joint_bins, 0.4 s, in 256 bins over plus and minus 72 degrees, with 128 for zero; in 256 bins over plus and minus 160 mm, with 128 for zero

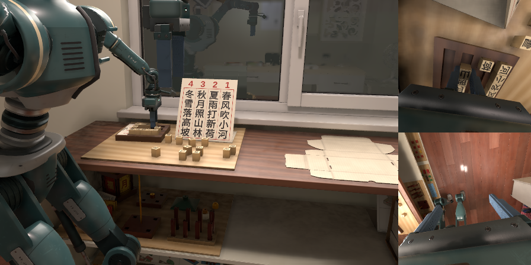R joints -26 134 39 109 -52 82 -140, 401 -262 391, 0 0 -100, 0 -100 0, 110. L joints 71 114 -114 95 -85 48 -23, 146 624 55, 0 0 -100, -1 -100 0, 23. Torso joints 380. Base. Camera 523 -895 478, -11 95 -28, 99 12 0

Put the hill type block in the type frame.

128 128 128 128 128 128 128 255 128 126 125 126 129 125 127 0 128 128 128 128
